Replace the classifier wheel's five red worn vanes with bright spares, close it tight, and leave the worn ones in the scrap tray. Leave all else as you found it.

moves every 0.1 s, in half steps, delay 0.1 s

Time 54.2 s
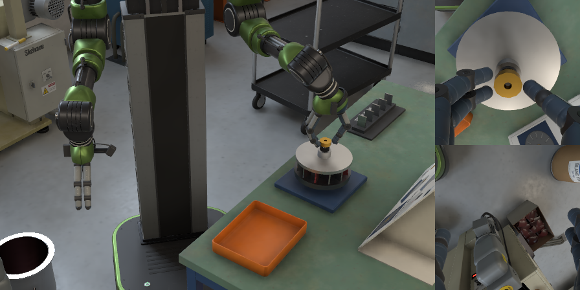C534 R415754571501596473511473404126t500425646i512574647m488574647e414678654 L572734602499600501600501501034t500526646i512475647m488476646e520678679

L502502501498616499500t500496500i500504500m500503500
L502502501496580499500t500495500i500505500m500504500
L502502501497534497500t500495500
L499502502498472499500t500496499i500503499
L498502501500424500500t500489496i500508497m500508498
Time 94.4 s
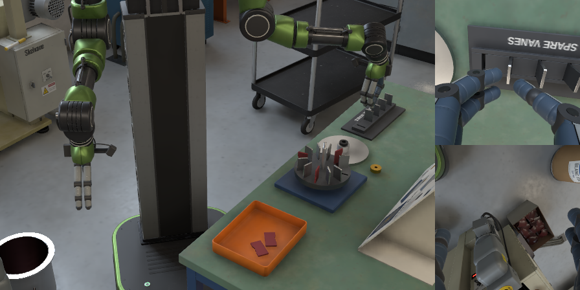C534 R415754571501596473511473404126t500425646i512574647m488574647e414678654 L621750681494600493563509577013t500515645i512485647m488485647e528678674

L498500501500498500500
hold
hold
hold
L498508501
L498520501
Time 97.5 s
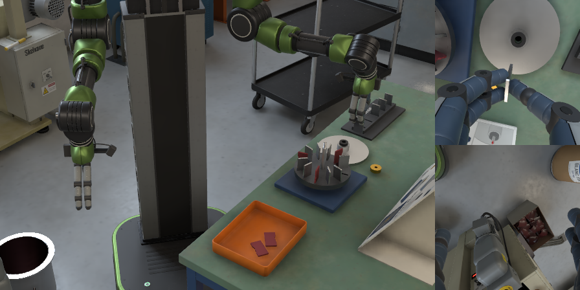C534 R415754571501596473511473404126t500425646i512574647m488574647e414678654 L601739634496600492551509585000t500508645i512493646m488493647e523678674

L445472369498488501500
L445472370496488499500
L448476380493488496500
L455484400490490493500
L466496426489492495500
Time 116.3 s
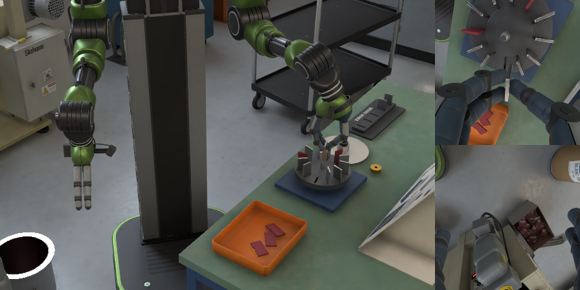C534 R415754571501596473511473404126t500425646i512574647m488574647e414678654 L570731590492600504592509461000t500509645i512493646m488494647e523678673

L498556499
L499548502
L499530502
hold
hold
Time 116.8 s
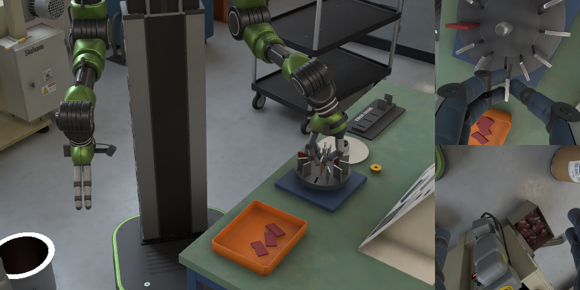C534 R415754571501596473511473404126t500425646i512574647m488574647e414678654 L569741588492600504591509459000t500509645i512493646m488494647e523678673

L499498502
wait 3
L497500503
L495500505501500502500
L492502508501502502500
L491504510
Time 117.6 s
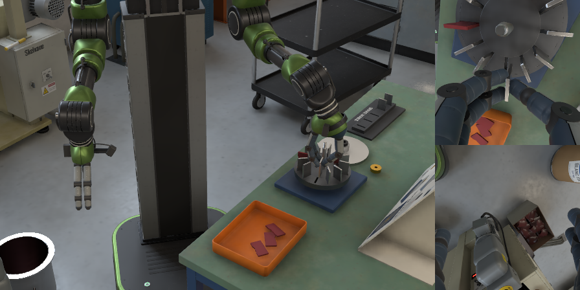C534 R415754571501596473511473404126t500425646i512574647m488574647e414678654 L568742589491600504591509459000t500509645i512493646m488494647e523678673

L491508510
L492510506
L495512503
L498512501
L499512502
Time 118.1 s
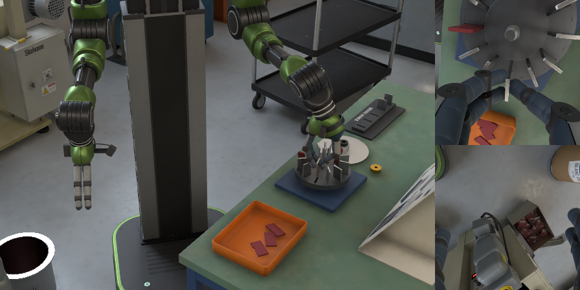C534 R415754571501596473511473404126t500425646i512574647m488574647e414678654 L567743590491599504590510458000t500509645i512493646m488494647e522678674

L499514502
L499514502
L499514502
L499512502
L499512502
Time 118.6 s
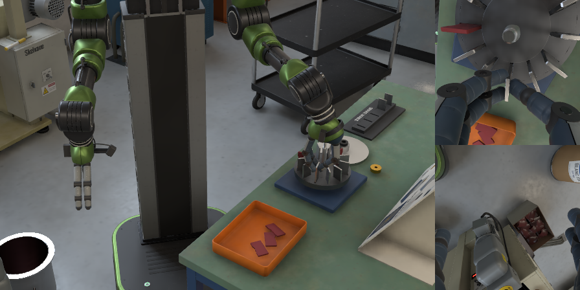C534 R415754571501596473511473404126t500425646i512574647m488574647e414678654 L567747590491599504590510458000t500509645i512493646m488494647e522678674

L499512502
L499512502
L499510502
hold
hold
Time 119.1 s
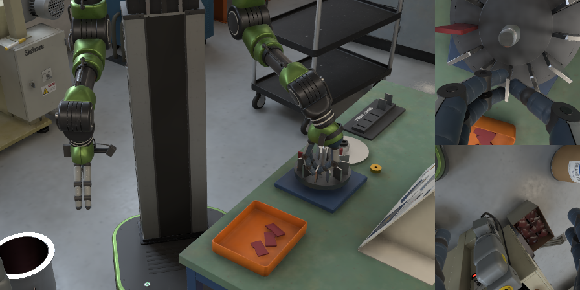C534 R415754571501596473511473404126t500425646i512574647m488574647e414678654 L567749590491599504590510458000t500509645i512493646m488494647e522678673

L499500502t500487494i500511495
L499496502500498500500t500494497i500505498m500506497
L499494502t500501500i500499500m500499500
L499490502500500500500t500502500i500498500m500498500
L499476502t500503500i500497500m500497500
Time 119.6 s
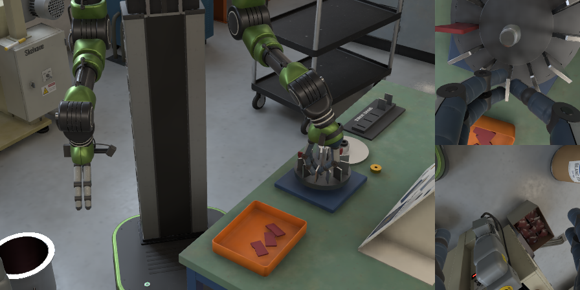C534 R415754571501596473511473404126t500425646i512574647m488574647e414678654 L567749590491599504591510459001t500510645i512492646m488492647e522678673

L499462502500498500500i500497500m500497500
L499450504502482499500
L498448508503462497500m500497500
L495454511504434495500
L494464515504412493500t500501500i500499500
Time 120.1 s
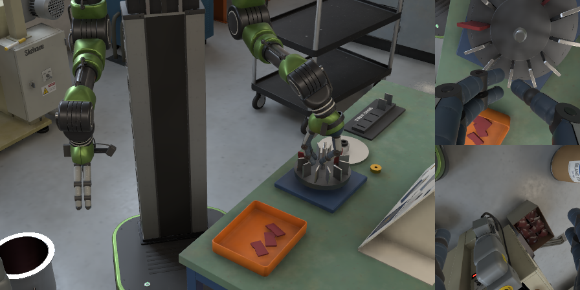C534 R415754571501596473511473404126t500425646i512574647m488574647e414678654 L566740590491600504595509471007t500513645i512488647m488489647e522678673

L493474517498394491500
L493480517495386488500
L493484519487384488500
L492488521480382490500
L492490521467382491500
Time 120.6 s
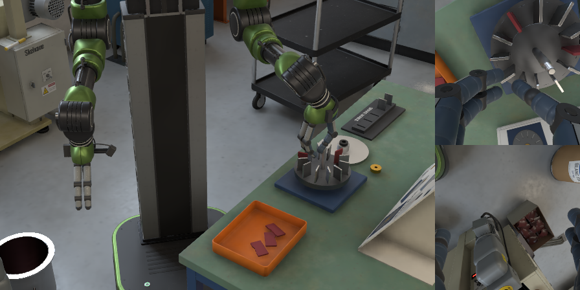C534 R415754571501596473511473404126t500425646i512574647m488574647e414678654 L565735593498600495588504548009t500513645i512488647m488488647e523678670

L492492523456384494500
L492494523451386499500
L492496523446386506500
L492496521452388516500
L494496521456390523500
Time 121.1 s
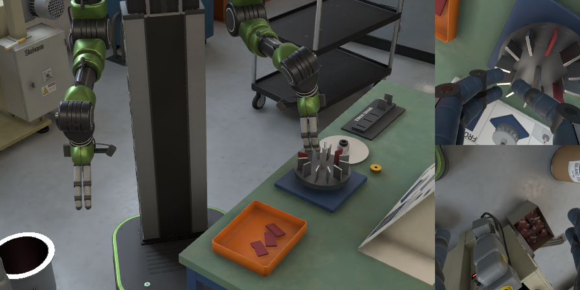C534 R415754571501596473511473404126t500425646i512574647m488574647e414678654 L563734597518592465513533594009t500513645i512488647m488488647e519678681

L495496519464392532500
L495498519471394538500
L493498517478394542500
L493498517483394545500
L493498517491392547500
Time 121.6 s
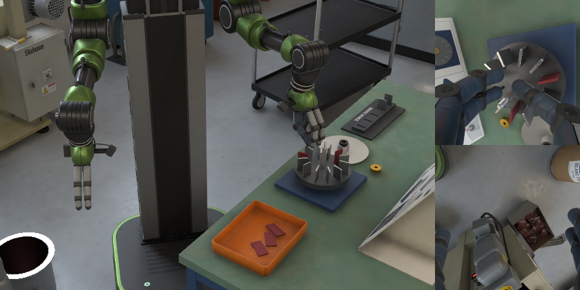C534 R415754571501596473511473404126t500425646i512574647m488574647e414678654 L562734600524589462442544568009t500513645i512488647m488488647e516678684

L495498517499392548500
L496498515512390547500
L496500513523386546500
L496502513526384540500
L494504515524384534500
